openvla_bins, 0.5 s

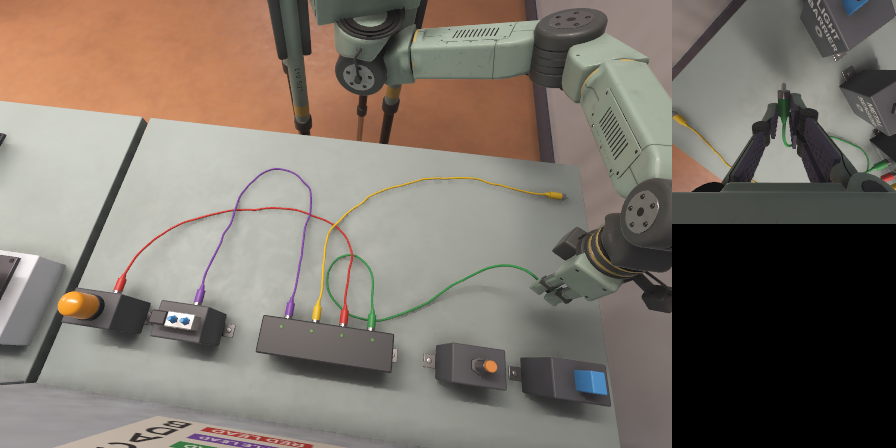R 347 100 540, 8 43 90, -71 65 -25, 14. Base. Camera 677, -1 -38 -93

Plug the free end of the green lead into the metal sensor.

83 128 133 128 155 194 0 128 128 128
